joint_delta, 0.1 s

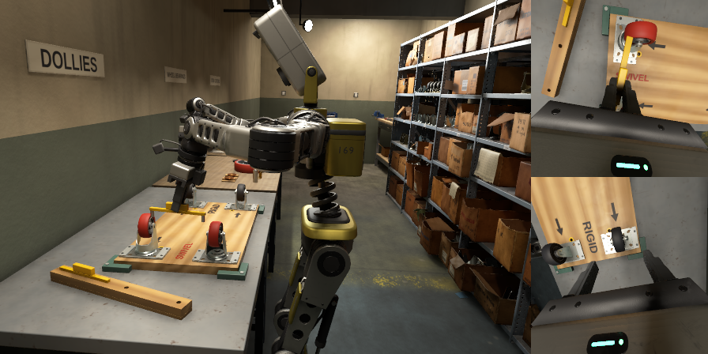R joints 67 47 -47 91 -91 104 -50, 480 -231 206, 0 31 -95, 100 -1 0, 80. L joints 97 78 -94 130 -100 79 46, 383 285 172, 29 -3 -96, -13 -99 -1, 11. Torso joints 463. Base. Camera 98 1209 470, 6 -97 -22, -100 -7 3

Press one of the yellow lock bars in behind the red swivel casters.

R501500500500501500500500 L497426513515497524613489 B500500500
